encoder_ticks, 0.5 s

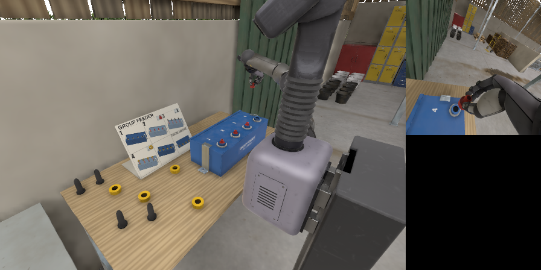R joints 142 61 36 52 70 88 -71, 460 -638 400, 32 -20 -93, -54 -84 0, 10, tips 12 27 104, 20 50 106, 5 49 105, -8 35 49. Torso joints 805. Base. Camera -46 413 713, 56 -66 -50, -76 -64 0
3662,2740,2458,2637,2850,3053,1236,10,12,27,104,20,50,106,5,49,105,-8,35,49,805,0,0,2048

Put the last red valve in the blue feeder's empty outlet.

3634,2761,2454,2587,2858,3008,1186,0,14,33,103,19,46,104,5,50,105,-8,35,49,805,0,0,2048
